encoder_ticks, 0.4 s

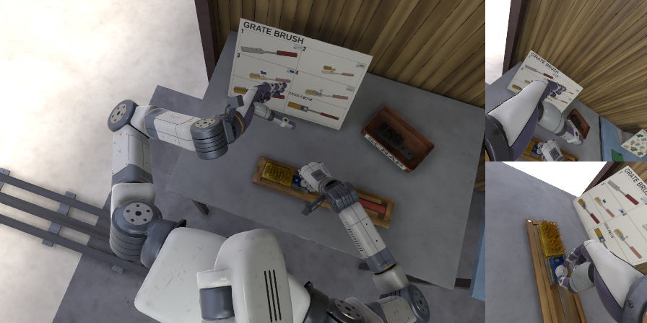R joints 24 40 -54 112 42 -56 1, 434 -84 51, -1 0 -100, 58 81 0, 10, tips 14 29 124, 16 65 125, 7 44 65, -10 41 58, -22 41 52. L joints 53 37 -38 144 34 -94 139, 477 61 452, 44 -83 -35, -80 -54 27, 96, tips 15 12 123, 21 -106 124, 4 -106 125, -13 -107 122, -28 -104 102. Torso joints 838. Base. Camera 104 1 1300, 23 10 -97, 44 -90 1
2318,2501,1438,3326,2530,1409,2054,10,14,29,124,16,65,125,7,44,65,-10,41,58,-22,41,52,2653,2464,1614,3684,2438,976,3625,96,15,12,123,21,-106,124,4,-106,125,-13,-107,122,-28,-104,102,838,0,0,2048

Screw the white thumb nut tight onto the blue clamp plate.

2145,2302,1537,3383,1992,1122,2592,0,19,43,120,17,54,122,7,45,63,-10,42,56,-21,41,52,2651,2466,1615,3684,2439,978,3624,96,15,12,123,21,-106,124,4,-106,125,-13,-107,122,-28,-104,102,838,0,0,2048
